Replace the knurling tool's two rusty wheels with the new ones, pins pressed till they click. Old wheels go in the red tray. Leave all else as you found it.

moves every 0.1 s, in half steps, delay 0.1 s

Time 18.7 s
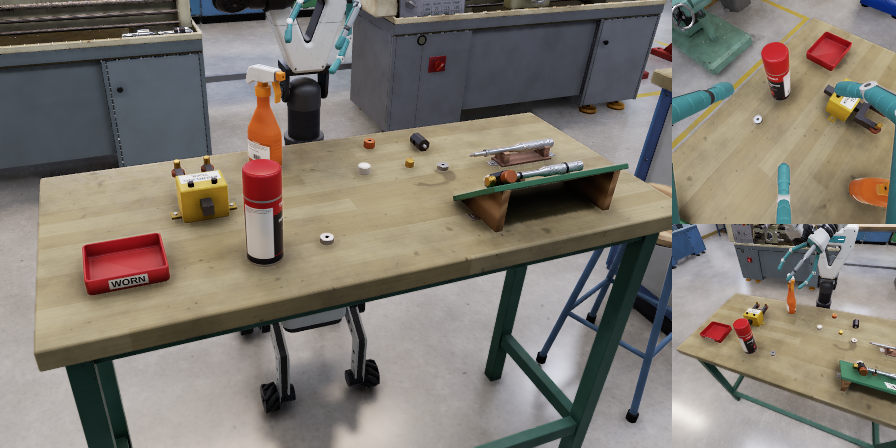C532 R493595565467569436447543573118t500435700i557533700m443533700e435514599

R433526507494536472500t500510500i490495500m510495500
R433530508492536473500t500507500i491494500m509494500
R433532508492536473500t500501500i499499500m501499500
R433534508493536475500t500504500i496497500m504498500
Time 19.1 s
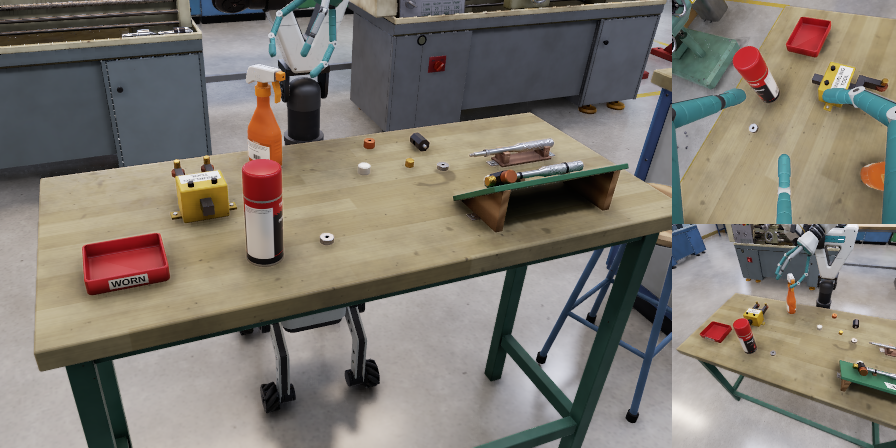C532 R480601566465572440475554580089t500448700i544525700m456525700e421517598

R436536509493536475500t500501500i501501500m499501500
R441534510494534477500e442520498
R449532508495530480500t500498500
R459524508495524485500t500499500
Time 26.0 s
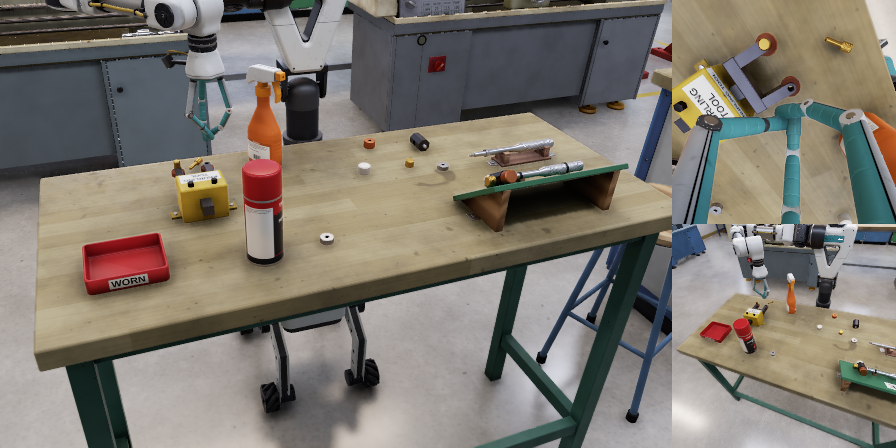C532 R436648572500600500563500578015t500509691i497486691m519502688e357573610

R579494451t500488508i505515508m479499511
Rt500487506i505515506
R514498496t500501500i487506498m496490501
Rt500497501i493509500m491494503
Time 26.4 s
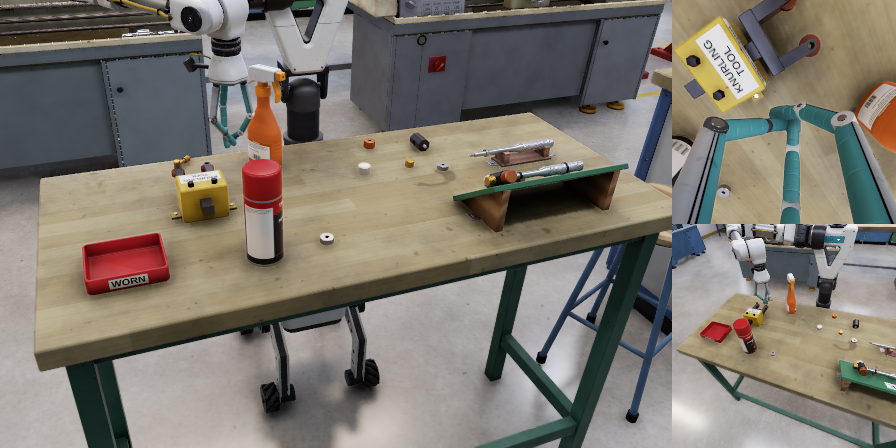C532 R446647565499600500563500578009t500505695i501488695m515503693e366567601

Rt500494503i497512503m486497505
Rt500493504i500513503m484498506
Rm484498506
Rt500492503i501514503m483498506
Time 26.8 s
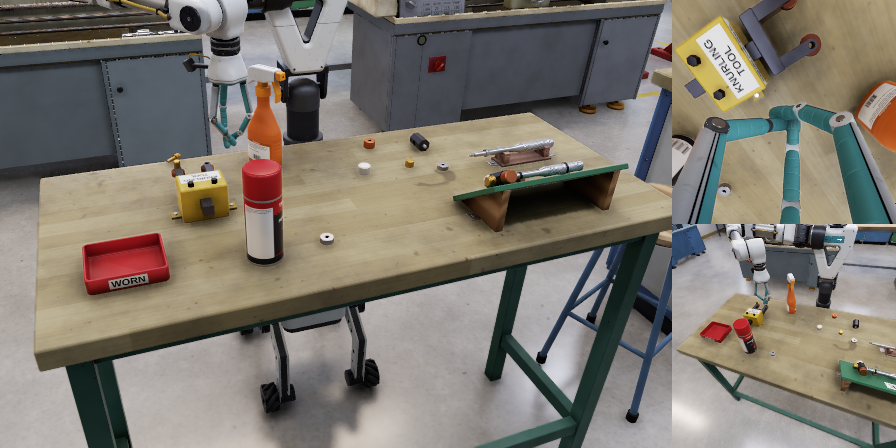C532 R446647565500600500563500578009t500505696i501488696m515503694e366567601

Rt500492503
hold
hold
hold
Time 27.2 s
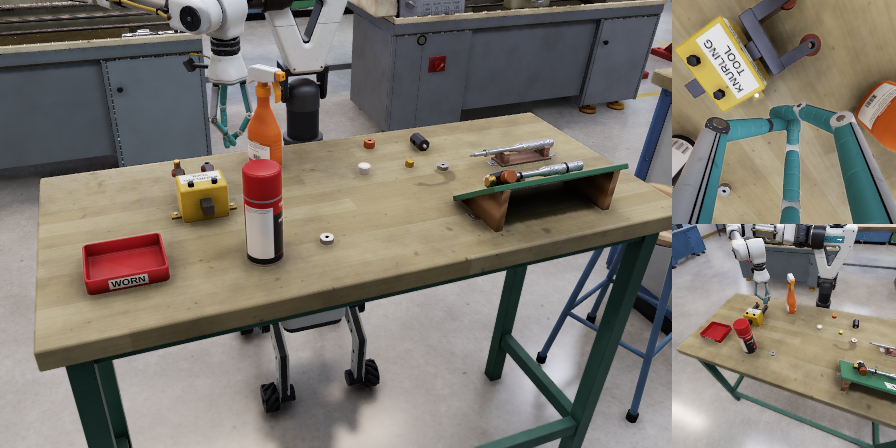C532 R446647565500600500563500578009t500505696i502488696m515503694e366567601

hold
hold
hold
hold
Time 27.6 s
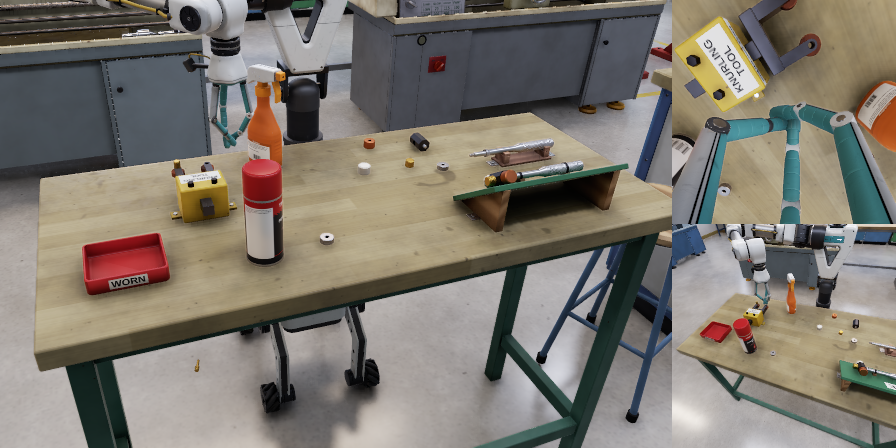C532 R446647565500600500563500578009t500505696i502488696m515503694e366567601

hold
hold
hold
hold
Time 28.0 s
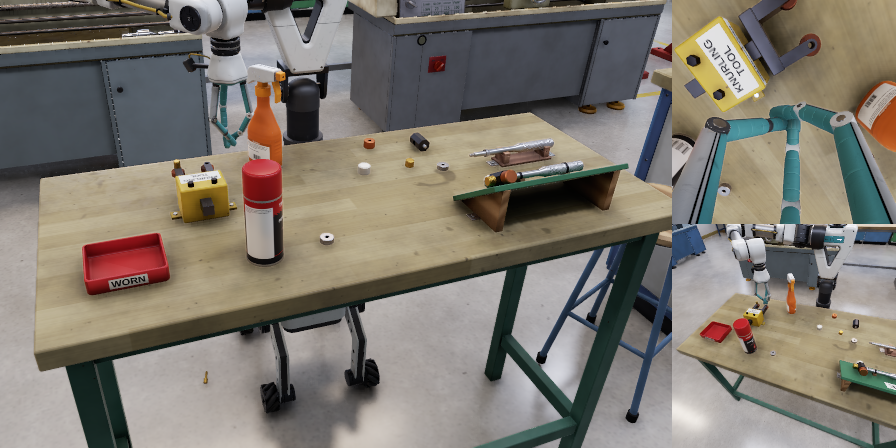C532 R446647565500600500563500578009t500505697i502488696m515503694e366567601

hold
hold
hold
hold
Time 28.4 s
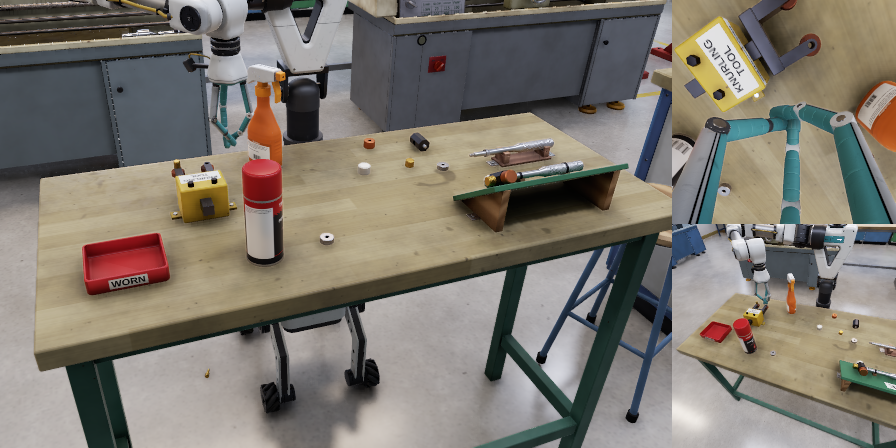C532 R446647565500600500563500578009t500505697i502488696m515503694e366567601

hold
hold
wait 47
R498500505t500490503i503512503m482500505
R494502507t500481504i511517504m474505506
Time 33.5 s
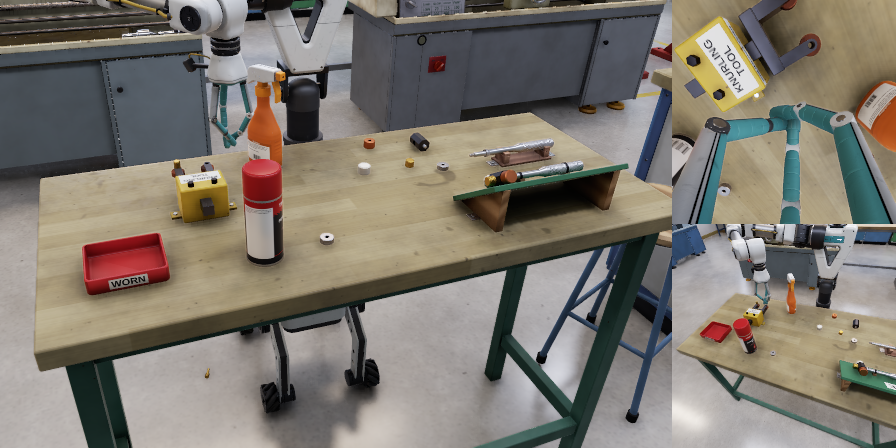C532 R446647565500600500563500578009t500505696i502488696m515503694e366567601

R488506512t500479503i521523504m466510506
R485510516t500471503i523525503m465510506
R478514519t500479500i513515500m478508501
R474518521t500487500
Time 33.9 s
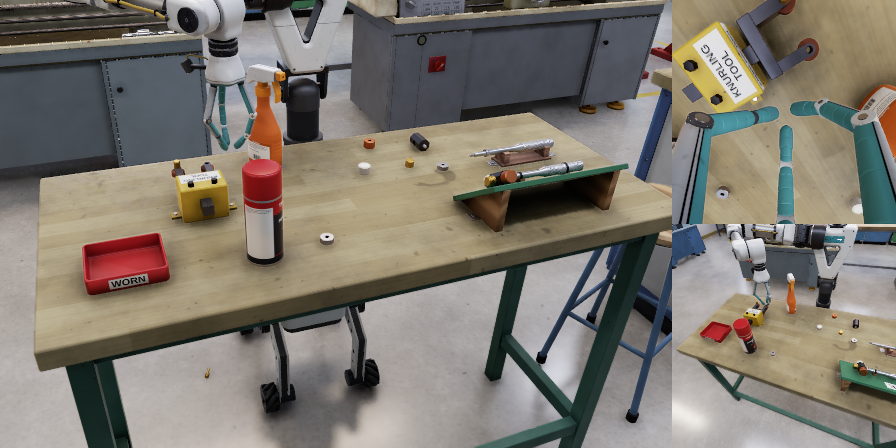C532 R444649567500600500563500578032t500479700i523510700m482512700e363569603

R470520525
R467522528
R465524529
R465524529
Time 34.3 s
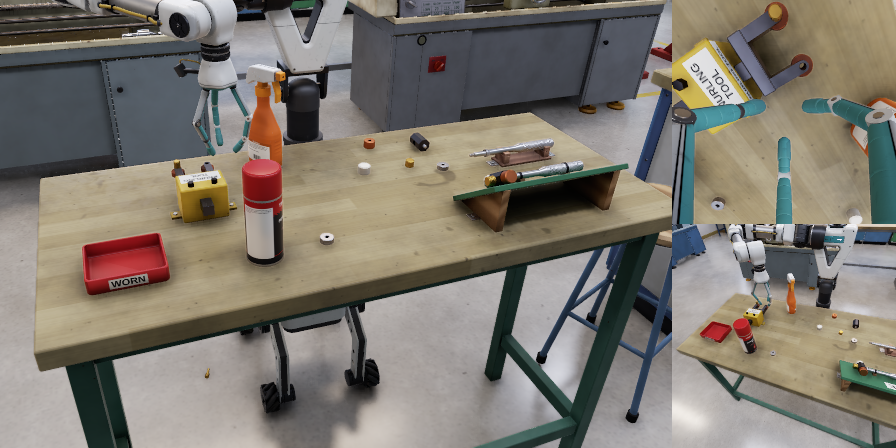C532 R438653570500600500563500578046t500470700i525515700m475515699e358573609

R468522526
R471520524
R474518521
R478514519
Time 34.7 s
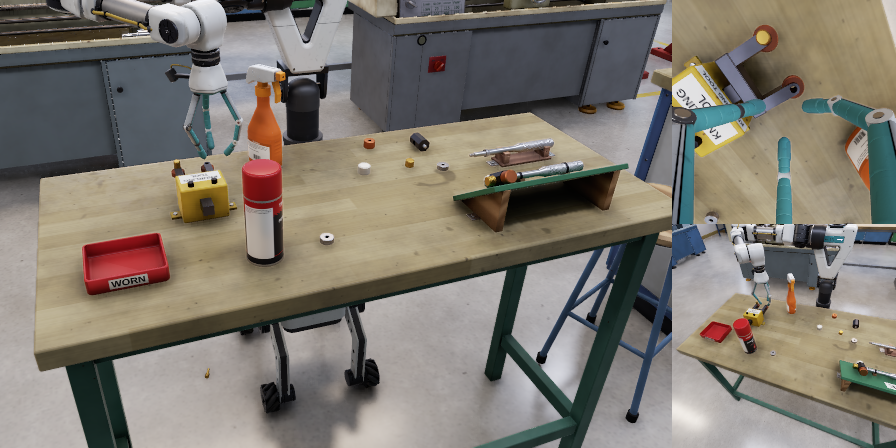C532 R433657574500600500563500578046t500470700i525515700m475515699e354577614

R482512517
R485510516
R490508511
R493504510
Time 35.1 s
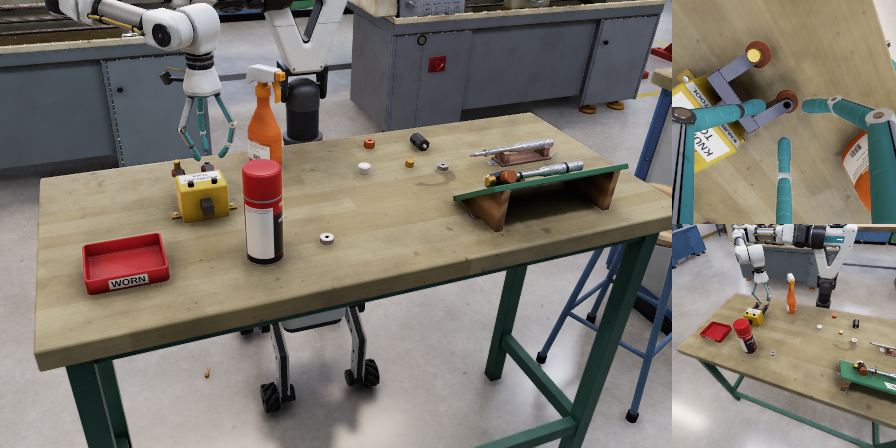C532 R430659576500600500563500578046t500470700i525515700m475515699e352580617

R496500506
hold
hold
hold
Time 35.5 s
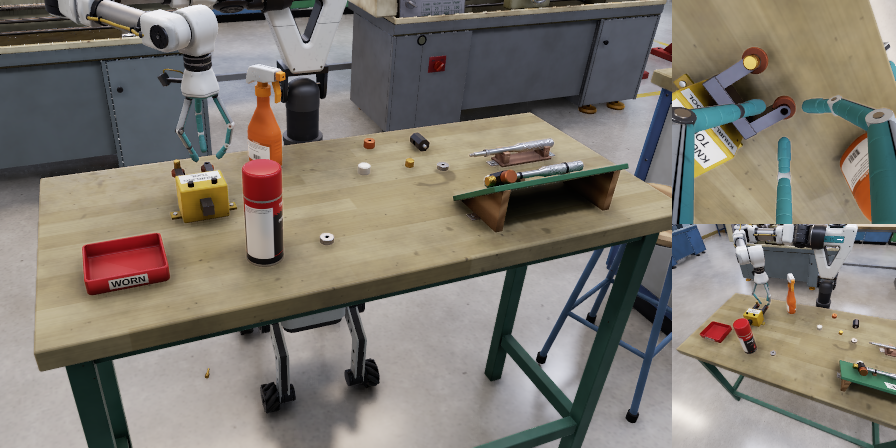C532 R428660577500600500563500578046t500470700i525515700m475515699e351580619

R503510503500498500500
R502522504
R502534504
R502538504t500503500i497498500m502499500
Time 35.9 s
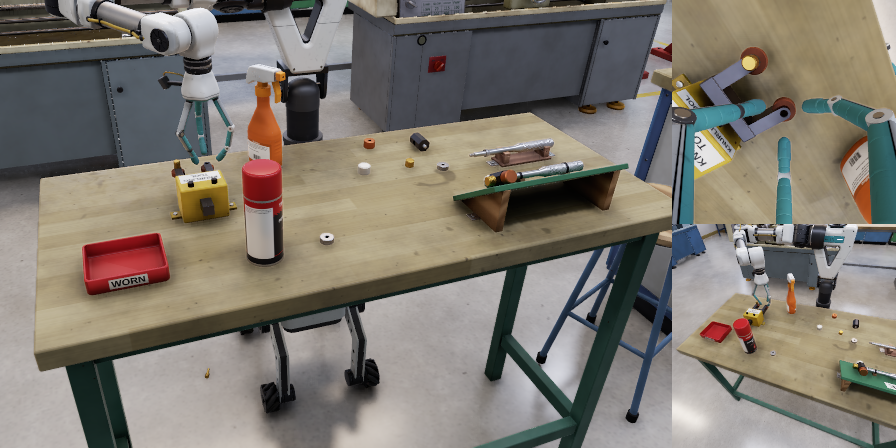C532 R428662577500600500562500578046t500470700i525515700m475515699e351581619

R502536504t500505500i495497500m504498500
R503528501t500505500
R503516503t500505500i495497500m504498500
Rt500505500i495497500m503498500
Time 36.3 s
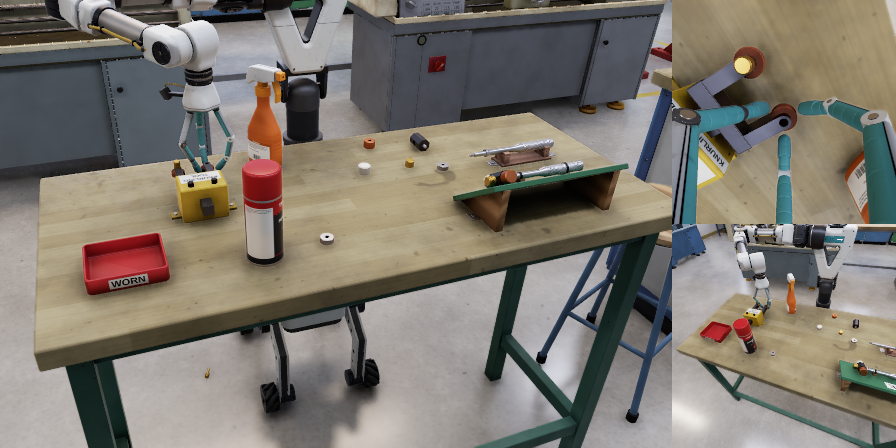C532 R428668577500600500562500578036t500475700i521512700m478513699e351581618

R502500504t500505500i495497500m503498500
Rt500505500i495497500m503498500
Rt500501500i499500500m503498501
Ri500500499m504498500
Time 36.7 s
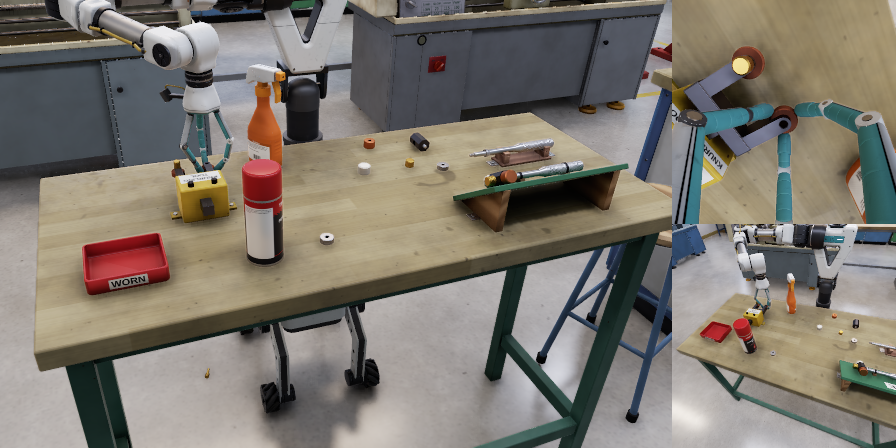C532 R428669577500600500562500578028t500481700i517510700m481511700e351582618

R500498509t500504499i493496498m504497499
R493498523t500510497i487493496m508495496
R487496539i487493496
R482494548i489493496m510496496
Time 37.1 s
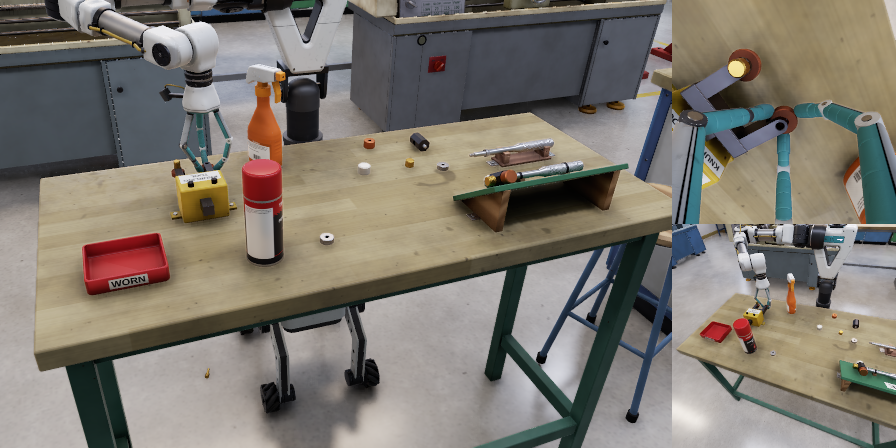C532 R428669579500600500562500578025t500482699i516510700m482510699e351582619

R479482540t500507498i490492496
R474464521
R469444486
R466432450
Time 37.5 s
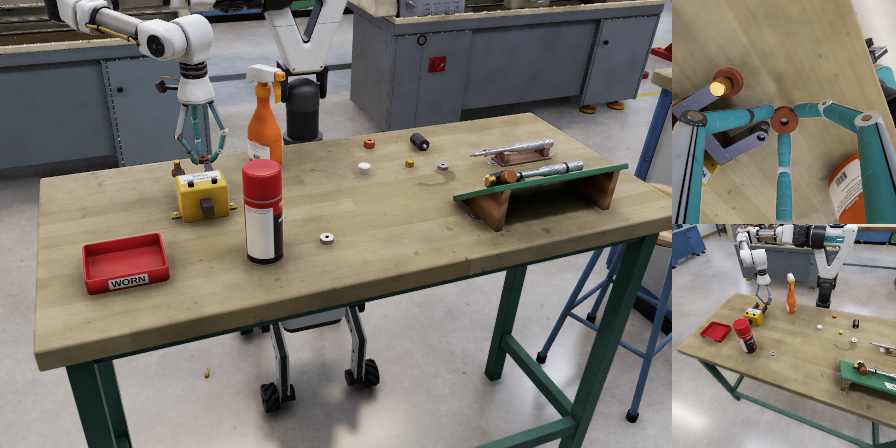C532 R423664584500600500562500578025t500482699i516509700m483510699e346586628

R466430417
R471438394t500509498i487493496m510494497
R474450380t500510497i486492495m512494496
R479462373t500511497i485491495m513493496
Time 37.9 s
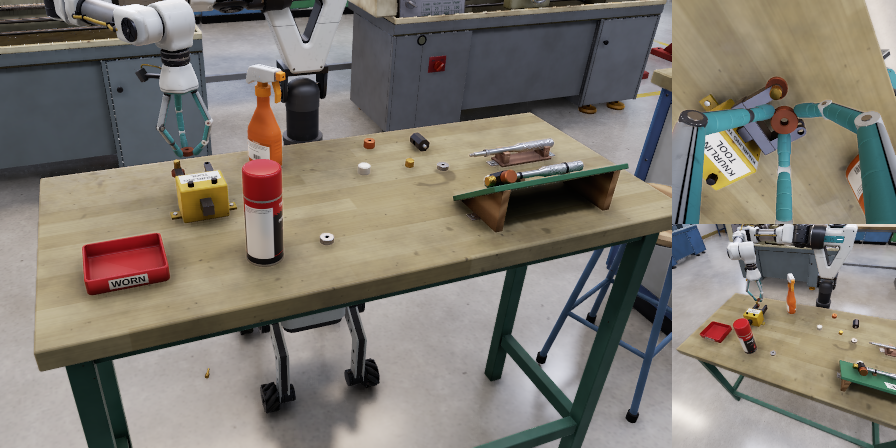C532 R417654567500600501562499578025t500482699i516510700m482510699e348583623

R483474371m514493496e535460442
R484484369i485490494
R486492368t500509497i486491495m512494496
R486498368t500510497i485491495m513493496
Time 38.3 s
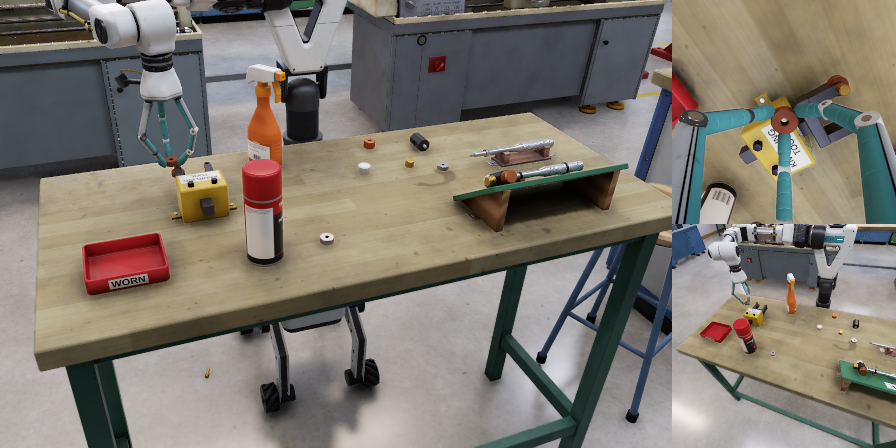C532 R414651545500600501562499578025t500482699i516509700m483510699e356575611

R488506369
R488510369i484491494
R488516369
R489520371
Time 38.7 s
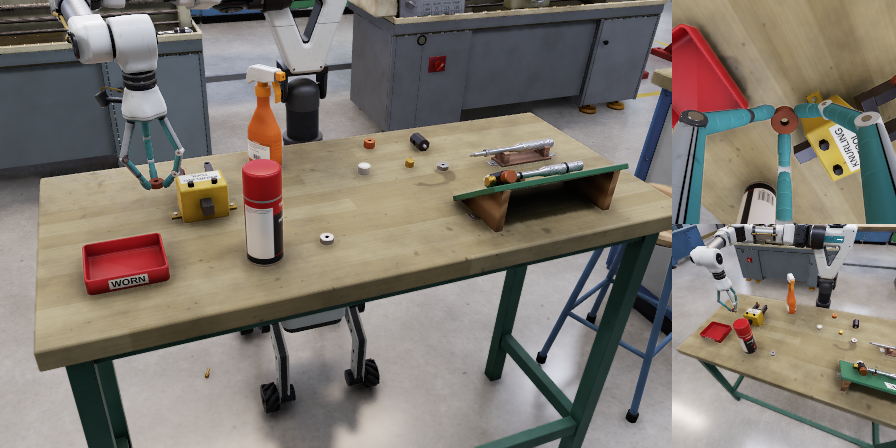C532 R412653522500600501562499578025t500483699i516510700m483510699e367572598

R488526373e589508422
R487532376e598520422
R486540392e597528429
R488548415
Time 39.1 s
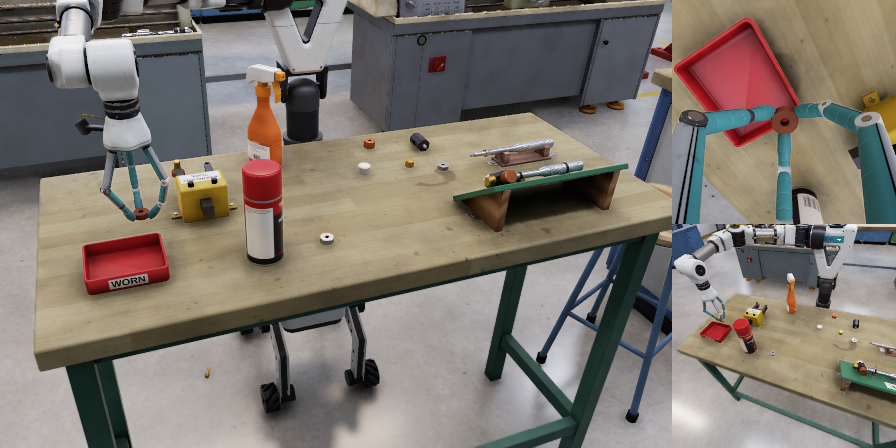C532 R409659500500600501562499578025t500483699i516510700m483510699e383574585

R491550447i485490494m514493495
R495546474
R497534493t500508497i487492495m512495496
R499518503t500506498i489493496m510496497
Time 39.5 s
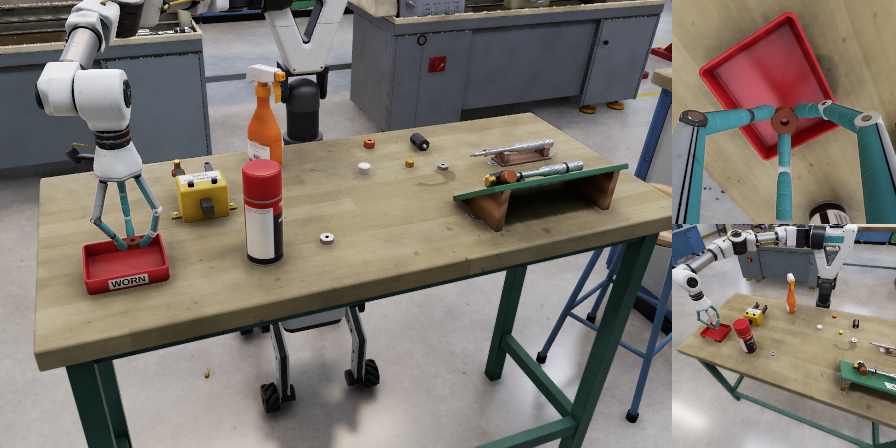C532 R408667493500600501562499578025t500482699i516509700m483511699e391580580

R502504504
hold
Ri488494496
hold
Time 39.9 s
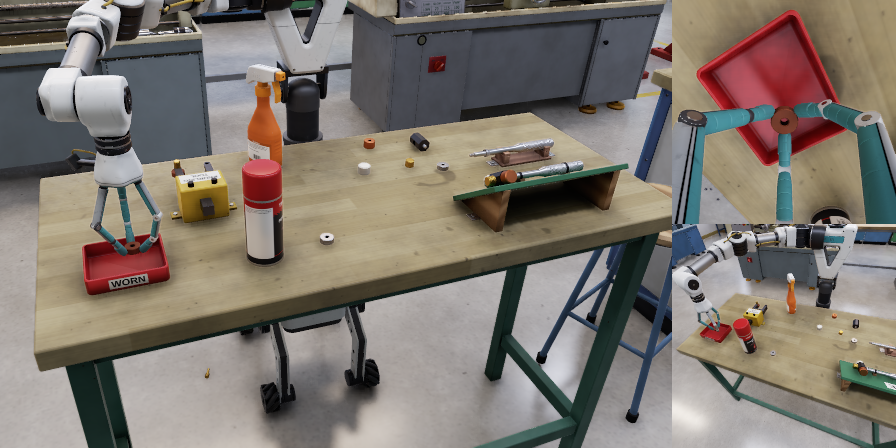C532 R408668492500600500562500578025t500482699i516509700m483511699e391580580

hold
hold
hold
R501494506
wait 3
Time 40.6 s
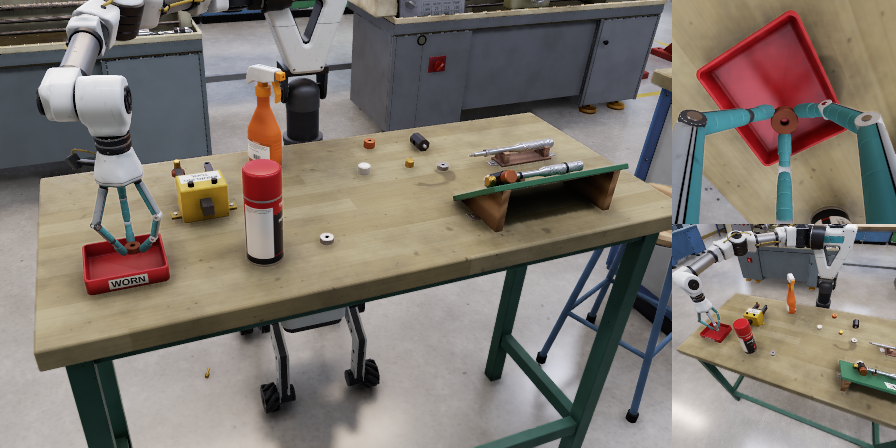C532 R408668493500600500562500578025t500482699i516509700m483511699e390580580

hold
R501502502
R501508497
R501518497
R502524499
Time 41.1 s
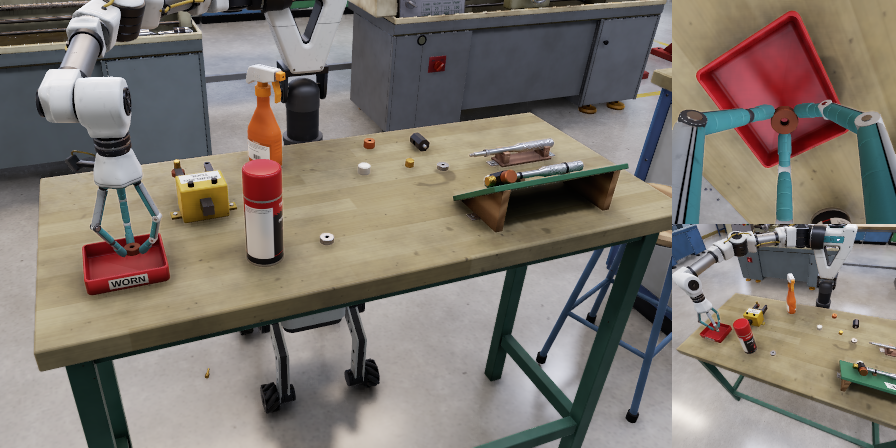C532 R408669492500600500562500578025t500482699i516509700m483511699e391580580

R501528502
R502528504
R500526504
R503520505
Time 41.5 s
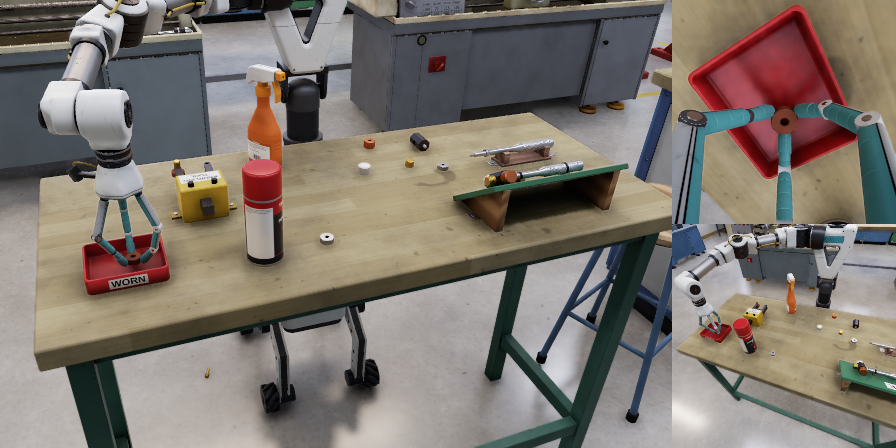C532 R408675492500600500562500578025t500482699i516509700m483511699e392584579

R503512505
hold
hold
hold
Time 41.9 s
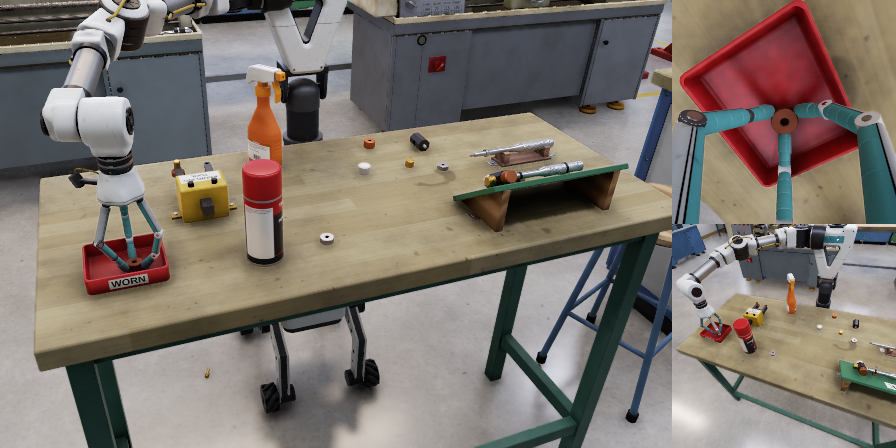C532 R408677492500600500562500578025t500482699i516509700m483511699e393585579

Rt500505499i491495497m507496498
R500498504t500502499i497498499m502499499
Rt500499500i501500500m499500500
Rt500499500i501501500m499501500
Rt500498500i502501500m499501500
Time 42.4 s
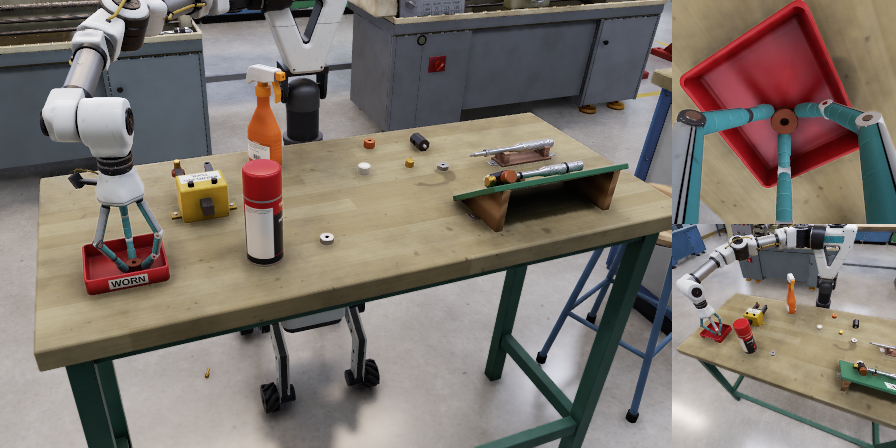C532 R408677492500600500562500578028t500481699i517510700m481511699e393585579

R503494505t500498500i502501500m498501500
R503480505500498500500t500497500i503502500m498501500
R503460505500494500500i503502500m498501500
R503442507498490501500t500493500i507504500m494503500
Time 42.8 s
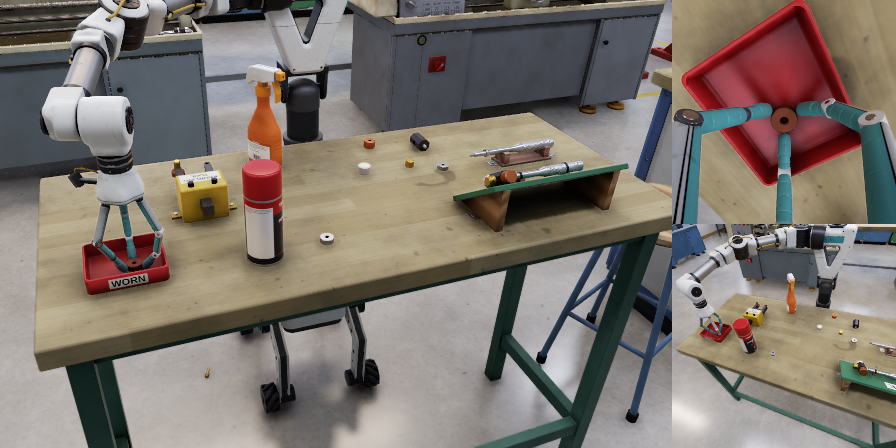C532 R408676492500600500562500579033t500478699i520512700m479512699e392585579

R510432513500488500500m496502500
R529430531500488500500t500495500
R552432551500488500500i501500499
R573438572500488500500
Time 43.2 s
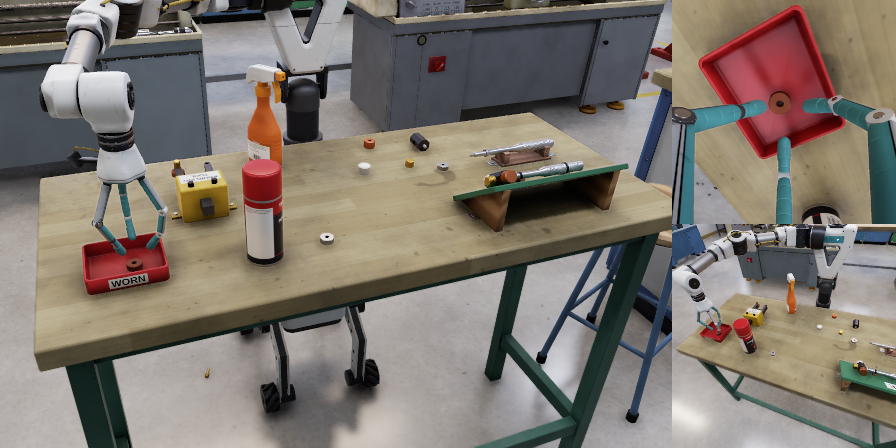C532 R411664495500600500556500583046t500471699i526515700m475515699e388577582

R588444585500488500500
R594452591500488500500
R597458592502488499500e478472519
R597460592502488499500m499500500
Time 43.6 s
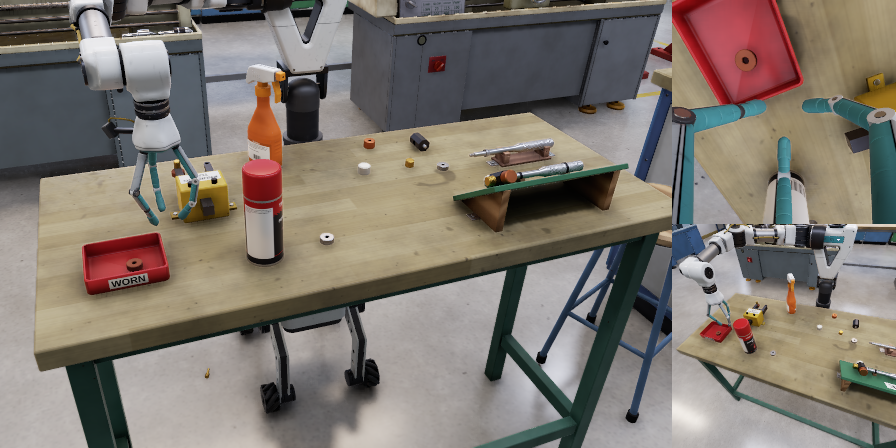C532 R426656509500600499550501587045t500471699i526514699m475515699e381571587

R596462595502488499500
R598464594502488499500
R598466594502488499500
R598468594502488499500
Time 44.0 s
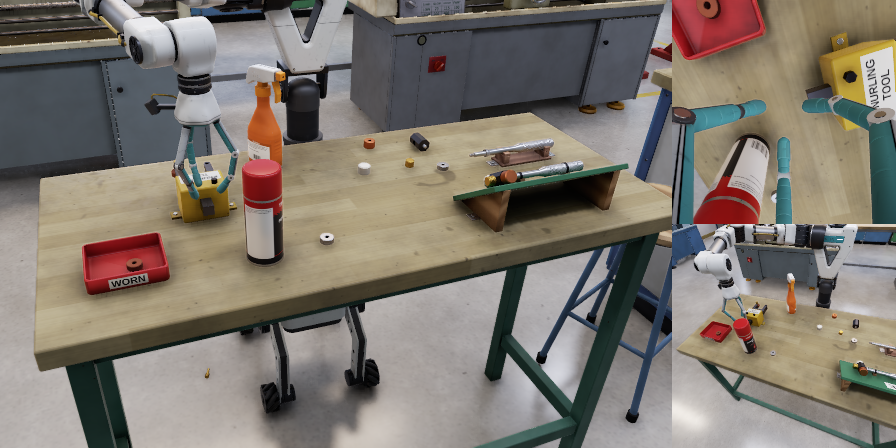C532 R443650525500600499543501590046t500471699i526514699m474515699e380567588

R598466594502488499500e515478495
R598466594500488500500e523474492
R598468594500488500500e528474489
R598470594502488499500e534474487
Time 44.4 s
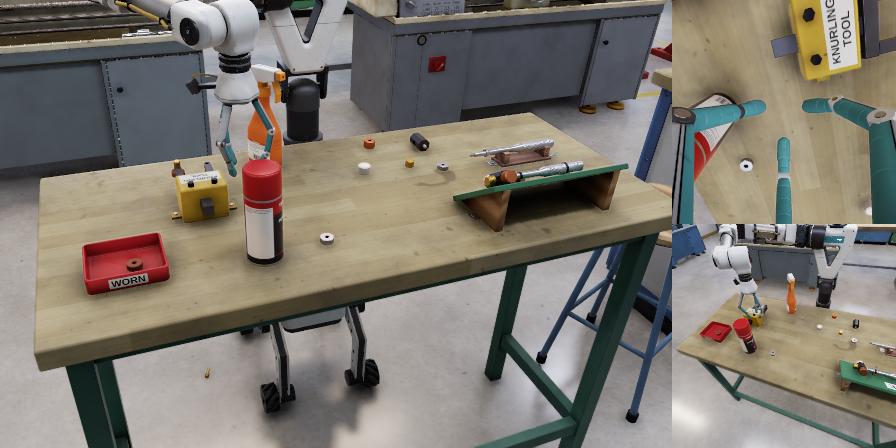C532 R459645540500600499537501593046t500471699i526514699m474515699e384563587

R598470594502488499500e539474484
R598470594502488499500e544476482
R598470594500488500500
R598470594502490499500
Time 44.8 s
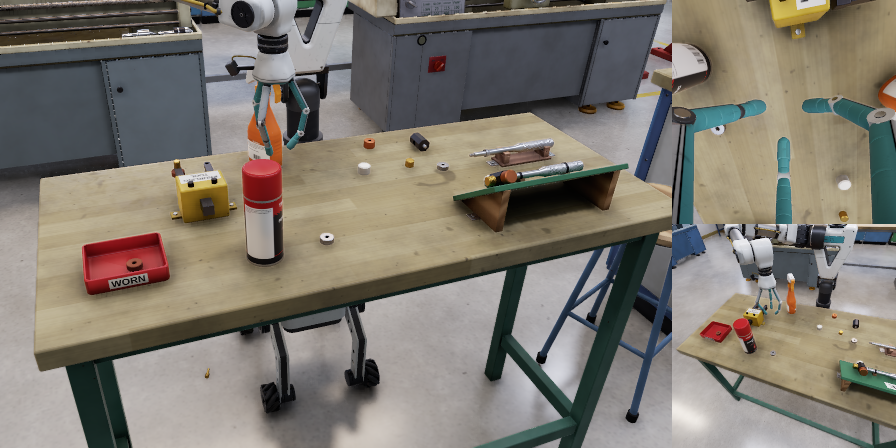C532 R476640555500600499530501595046t500471699i526514699m474515699e392558584

R598470594502488499500
R598470594502488499500
R595472593500488500500e574468484
R587474583500488500500
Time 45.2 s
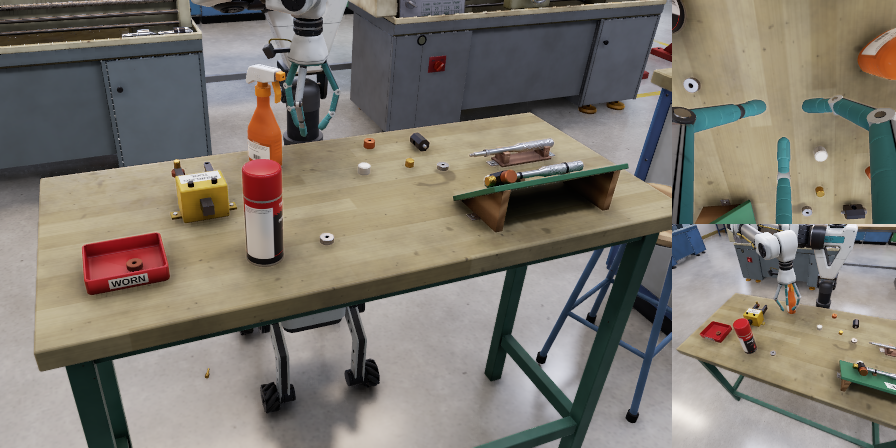C532 R492636570500600500524500597046t500471699i526514699m474515699e405553580

R575476573500488500500
R556482556502488499500
R540488539502490499500
R522492525502492499500
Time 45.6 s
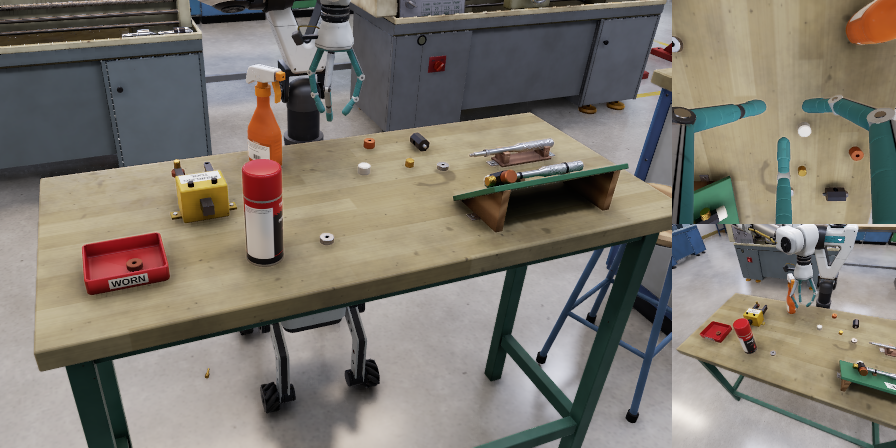C532 R503633581500600500517500599046t500471699i526514699m474515699e415549579

R510496513
hold
hold
hold
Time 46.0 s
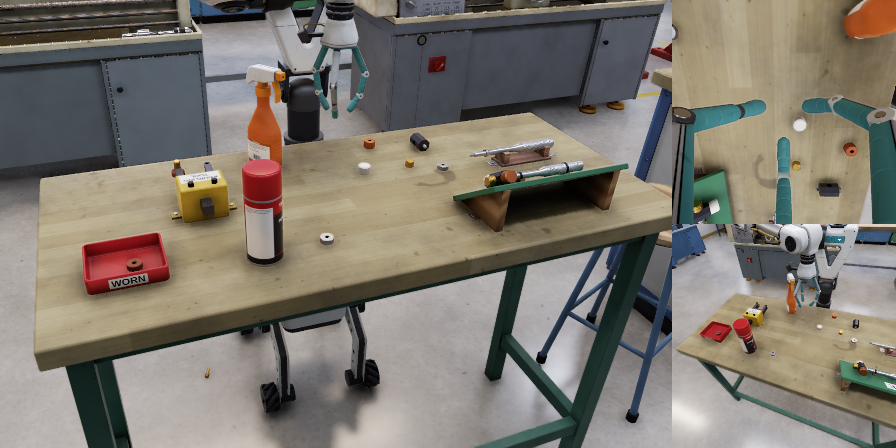C532 R504632582500600500515500599046t500471699i526514699m474515699e416549578

hold
hold
R503500501
hold
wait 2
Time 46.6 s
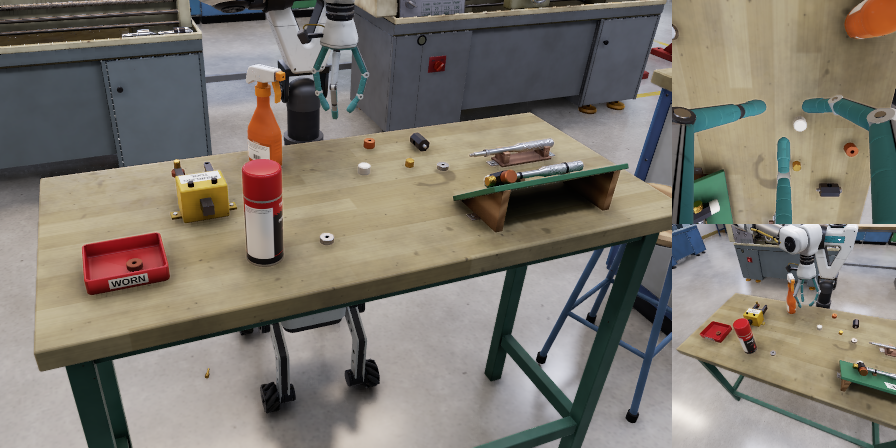C532 R504632582500600500515500599046t500471699i526514699m474515699e416549578

hold
R518504510498508501500m501500500
R538512516498514501500t500504499i494497499m506497499
R569524526500518500500t500501500i499500500m501499500
R593534534500518500500t500501500i498499500m502499500
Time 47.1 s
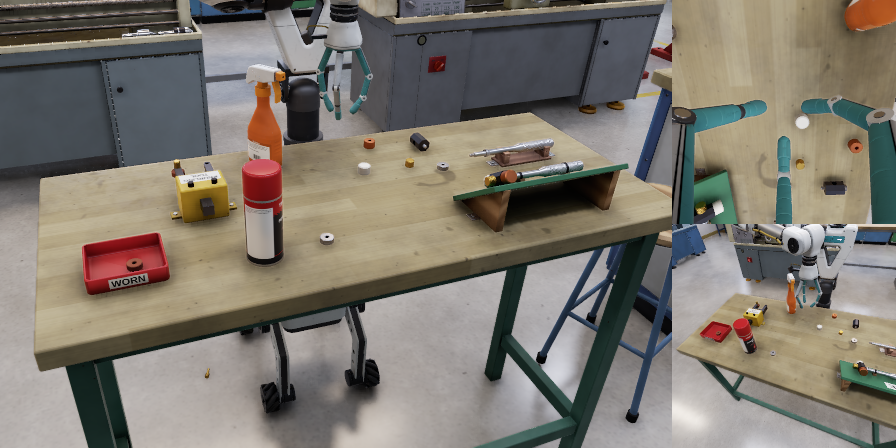C532 R509634583500600500521500598039t500473699i523513699m478513699e422549577

R611542541499520498500t500505500i494497499m506496499e610504491
R620546546499520498500t500501500i499500500m501500500
R621548548499520498500t500504499i494497499m506497499
R621548548499520498500t500497501i504502501m496503501
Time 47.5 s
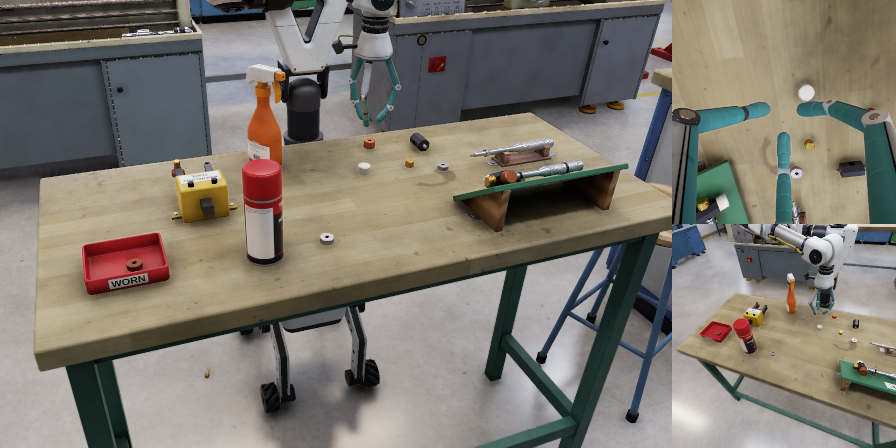C532 R528642590500600500532500595034t500475699i520512698m480511699e443550576

R621550548499520498500
R620552546499520498500
R620554546499520498500
R618556545499520498500
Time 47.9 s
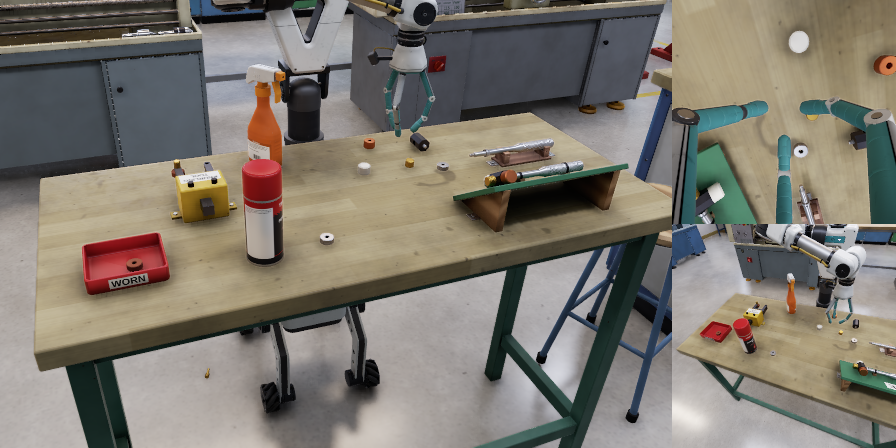C532 R549651597500600500543500590040t500473700i523513699m477514699e465555579

R615562544499520498500
R610566542499518498500
R592572537499518498500
R568572528497520499500
